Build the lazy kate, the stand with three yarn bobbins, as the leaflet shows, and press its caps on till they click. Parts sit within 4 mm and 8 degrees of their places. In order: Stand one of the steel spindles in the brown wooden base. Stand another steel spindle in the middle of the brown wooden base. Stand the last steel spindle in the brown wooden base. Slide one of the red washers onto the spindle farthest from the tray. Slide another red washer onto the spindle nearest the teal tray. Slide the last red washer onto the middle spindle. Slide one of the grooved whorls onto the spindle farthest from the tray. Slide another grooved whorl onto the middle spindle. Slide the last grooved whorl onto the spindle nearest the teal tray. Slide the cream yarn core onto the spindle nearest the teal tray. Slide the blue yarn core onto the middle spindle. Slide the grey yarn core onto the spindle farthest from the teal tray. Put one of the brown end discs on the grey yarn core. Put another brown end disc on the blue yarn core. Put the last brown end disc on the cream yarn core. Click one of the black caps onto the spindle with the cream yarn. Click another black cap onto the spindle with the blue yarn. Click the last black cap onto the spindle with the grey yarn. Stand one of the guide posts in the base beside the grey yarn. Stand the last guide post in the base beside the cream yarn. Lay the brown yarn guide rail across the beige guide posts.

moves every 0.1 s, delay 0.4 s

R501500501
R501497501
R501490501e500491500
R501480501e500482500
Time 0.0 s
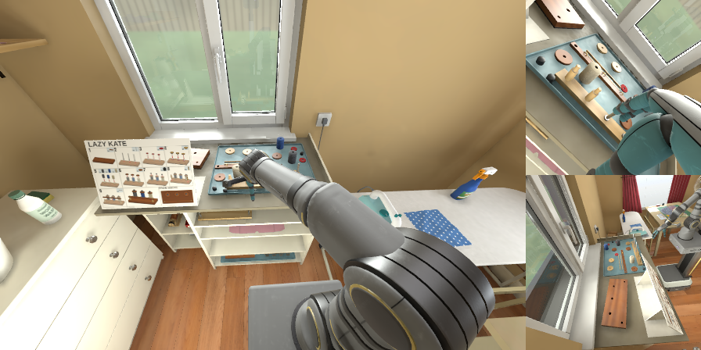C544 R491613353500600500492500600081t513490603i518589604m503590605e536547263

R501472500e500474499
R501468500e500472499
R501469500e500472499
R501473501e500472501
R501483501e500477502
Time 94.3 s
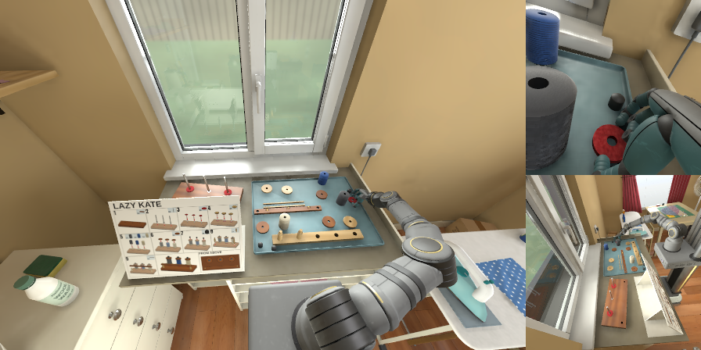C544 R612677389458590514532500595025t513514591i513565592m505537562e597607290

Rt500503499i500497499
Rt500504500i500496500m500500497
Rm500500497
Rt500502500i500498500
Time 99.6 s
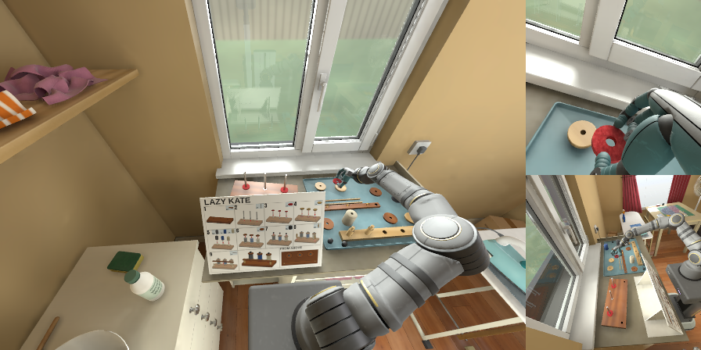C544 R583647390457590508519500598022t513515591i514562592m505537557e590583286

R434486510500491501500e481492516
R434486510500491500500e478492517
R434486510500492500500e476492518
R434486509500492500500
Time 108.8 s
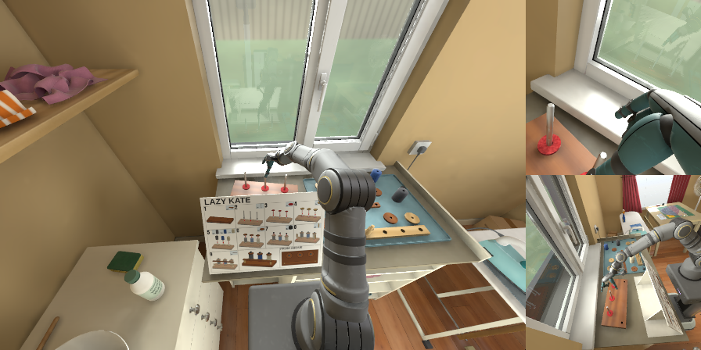C544 R501636405457590493484500599058t513492604i512587605m505537562e541566311

R501486500
R504475500t500507501i499498500
R519474502500502499500t500509501i499495500
R538485503500505499500i500496500
R555502505500507498500t500505500i500499499
R563515505500508499500i500502498
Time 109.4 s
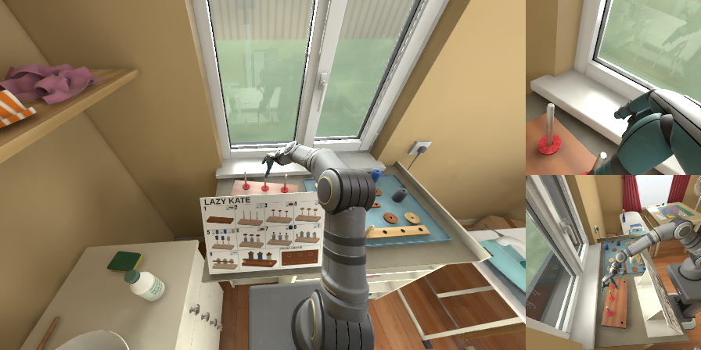C544 R501635405457590493484500599059t513490603i513585605m505537562e541565311

R566524505500508498500i500503498
R567527506500509498500t500503501i500505499
R568528506500509498500t500507501i500498501m500500498
R568527506500509498500t500501500i500498500m500500501
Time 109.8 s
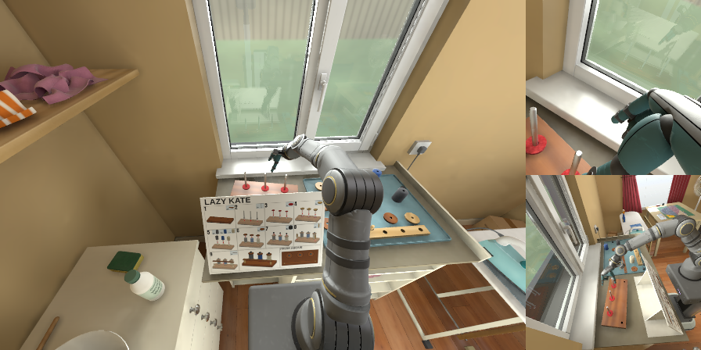C544 R511629406457590495488500599046t513498604i513577607m505537562e543563309

R568527505500509498500t500498500m500500501
R567527505500509498500m500500501
R567528505500509498500
R566528506500509498500
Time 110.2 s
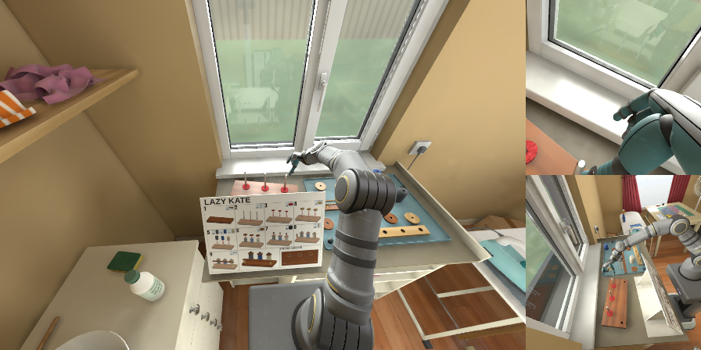C544 R533637409459591499498500600045t513502605i513582606m505537562e551566310

R563532506500508498500
R557535505500508498500
R541538503
R524536502
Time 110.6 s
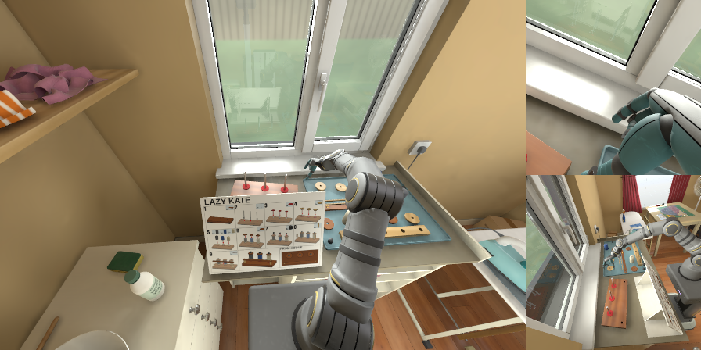C544 R555646411461592503508500600045t513500605i513578606m505537563e559572313

R509525501
R503513500
hold
hold
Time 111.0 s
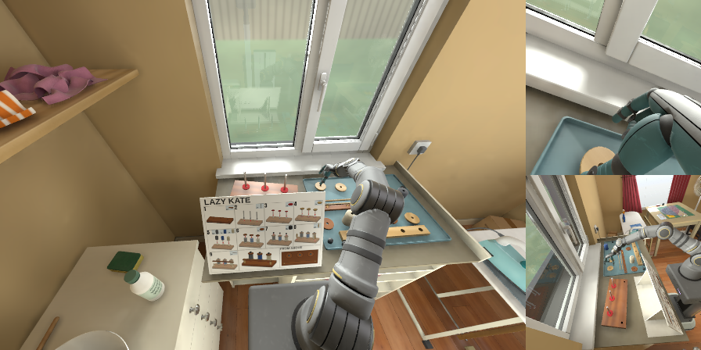C544 R575658413463593506517500599046t513499605i513578606m505537562e566583316

hold
hold
R500505500
R500511500
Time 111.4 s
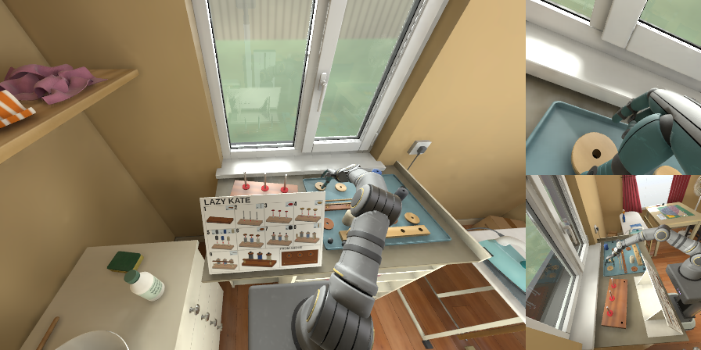C544 R577664413463593507518500598046t513499605i513578606m505537562e568587318

R500518500
R500521500
R500518500
R499514500
R499508500
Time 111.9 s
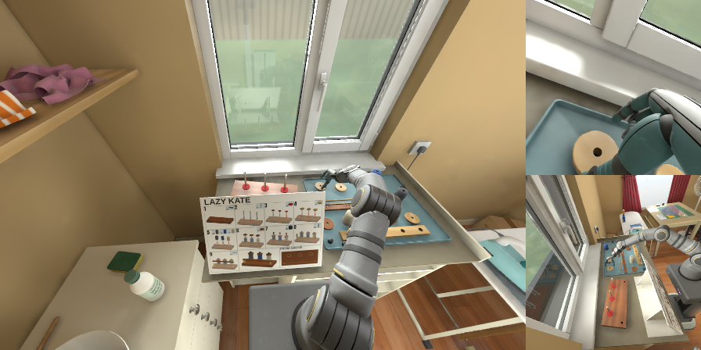C544 R577666413463593507518500598046t513499605i513578606m505537562e569588318

R500504500e497501502
hold
Rt500501500i500499500
Rt500503500i500496500
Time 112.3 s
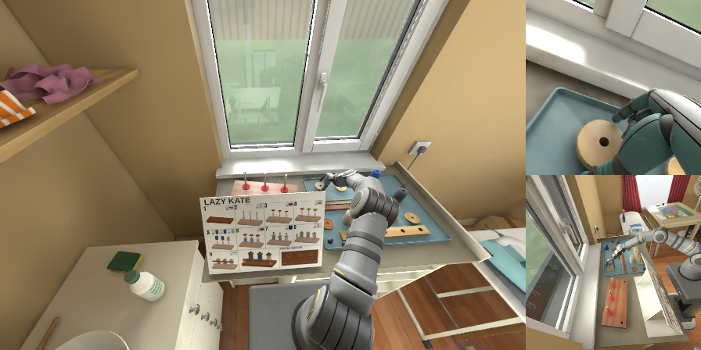C544 R577672413463593506518500598046t513499605i513578606m505537562e570591319

hold
Rt500503500i500496500
Rt500503500i500496500
hold
